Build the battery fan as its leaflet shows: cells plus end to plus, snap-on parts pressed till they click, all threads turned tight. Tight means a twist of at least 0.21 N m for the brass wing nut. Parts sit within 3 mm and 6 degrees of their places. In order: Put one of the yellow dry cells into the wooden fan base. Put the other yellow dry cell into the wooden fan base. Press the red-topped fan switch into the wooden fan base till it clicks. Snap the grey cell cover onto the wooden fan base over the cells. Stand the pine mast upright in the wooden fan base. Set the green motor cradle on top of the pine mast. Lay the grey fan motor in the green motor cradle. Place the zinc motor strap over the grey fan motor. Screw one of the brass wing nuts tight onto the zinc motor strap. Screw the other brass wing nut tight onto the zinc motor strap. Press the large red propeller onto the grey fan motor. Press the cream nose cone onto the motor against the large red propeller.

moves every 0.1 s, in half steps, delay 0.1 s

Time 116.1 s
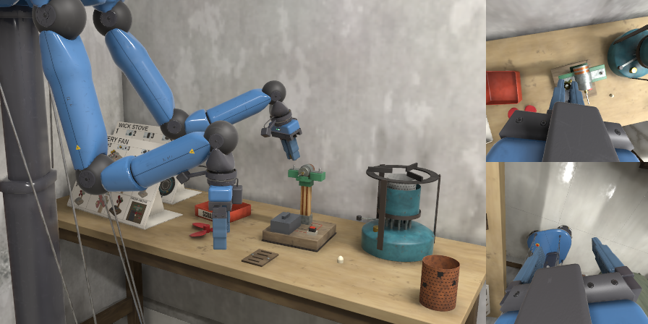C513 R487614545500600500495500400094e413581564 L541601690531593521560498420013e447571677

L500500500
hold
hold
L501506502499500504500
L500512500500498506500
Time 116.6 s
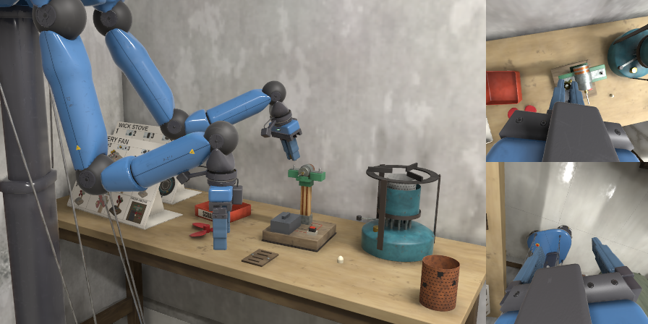C513 R487614545500600500495500400094e414581564 L541602690530593521560499420013e448571677

L500514500
L500514500
L500514500
L500514500
L498514501498500501500
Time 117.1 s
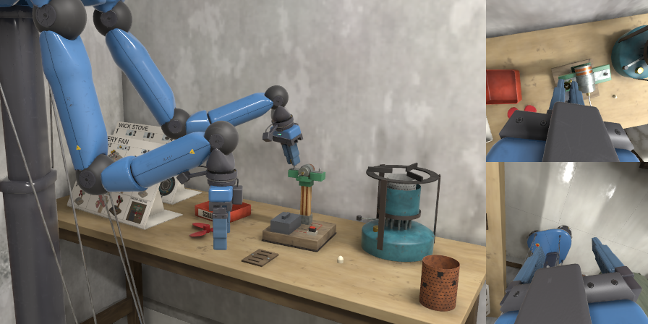C513 R487614545500600500495500400094e414581564 L542606690528594521561500421013e448571677

L498512501
L500506500
hold
hold
L500502500500522500500
L500502500500544500500
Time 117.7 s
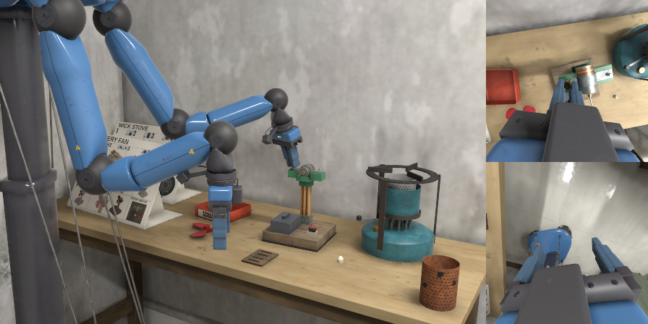C513 R487614545500600500495500400094e413581564 L541607690528594520559499419013e447571677

L498502501500552500500
L499502502500554500500
L501502502500554500500
L500500500502548501500
L500500500502528501500
